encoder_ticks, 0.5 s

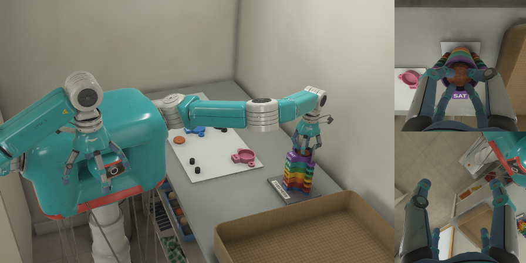R joints 113 40 -52 90 120 -116 -2, 346 -78 1313, 0 0 -100, 0 100 0, 126, tips 0 -73 123, 72 0 123, 0 72 123, -72 0 123. L joints 99 46 113 89 -106 -79 106, 225 709 1047, -1 0 -100, 80 60 0, 29, tips 0 22 122, 21 0 121, 0 -20 121, -21 0 121. Torso joints 491. Base. Camera 1149 -239 1925, -74 40 -54, 47 88 0
3335,2501,1457,3076,3415,730,2022,126,0,-73,123,72,0,123,0,72,123,-72,0,123,3173,2571,3332,3055,843,1145,3251,29,0,22,122,21,0,121,0,-20,121,-21,0,121,491,0,0,2048

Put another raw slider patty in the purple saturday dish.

3335,2501,1457,3076,3415,730,2022,126,0,-73,123,72,0,123,0,72,123,-72,0,123,3174,2571,3330,3055,842,1143,3251,51,0,32,123,33,0,124,0,-33,124,-32,0,123,491,0,0,2048
